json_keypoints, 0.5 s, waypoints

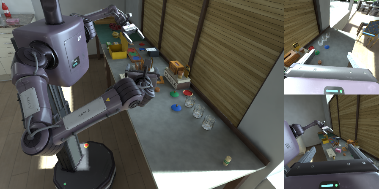R 464 -42 1326, -20 98 -7, 98 20 -6, 110. L 314 496 1252, 73 -46 -50, -55 -83 -4, 110. Base. Camera 579 -691 1691, -13 78 -61, 98 20 6
{"right": {"points": [488.0, -159.3, 1335.0, 400.0, -55.1, 1330.5, 527.1, -29.2, 1322.2]}, "left": {"points": [226.1, 551.4, 1311.5, 278.5, 441.7, 1249.4, 350.0, 550.2, 1254.4]}, "base": [0.0, 0.0, 0.000]}

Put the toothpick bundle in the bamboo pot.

{"right": {"points": [488.5, -160.5, 1334.9, 400.4, -56.4, 1330.5, 527.5, -30.4, 1322.4]}, "left": {"points": [226.4, 550.2, 1312.2, 278.9, 440.7, 1249.8, 350.3, 549.1, 1255.1]}, "base": [113.2, -25.0, -0.221]}
